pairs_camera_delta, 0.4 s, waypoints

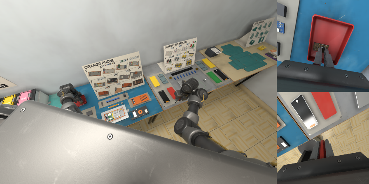R 328 64 778, 0 51 86, 99 -9 5, 16. L -551 83 911, 0 51 86, -52 -73 44, 9. Base. Camera 841, 0 -51 -86

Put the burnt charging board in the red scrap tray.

R: position x=+1 y=+0 z=+0 rotation rx=+0.1 ry=-0.2 rz=-0.3 grip=-15 | L: position x=+0 y=+0 z=+0 rotation rx=+0.1 ry=+0.0 rz=+0.0 grip=+15 | base forward=+0 left=+0 turn_left=+0.0
